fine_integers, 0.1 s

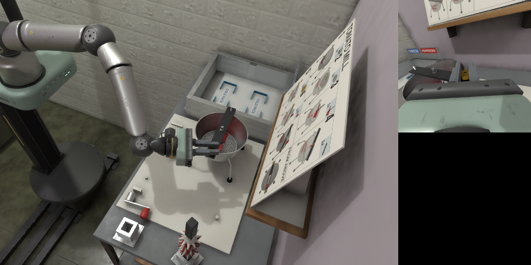R 863 -63 193, 91 40 -5, 40 -91 -9, 16. Base. Camera 965 -590 918, -18 60 -78, 93 37 7
86319,-6325,19254,-20332,-3364,-18900,1616,0,0,0

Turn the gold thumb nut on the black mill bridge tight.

84828,-6844,18872,-20619,-4297,-19196,1593,-2,-17,-1
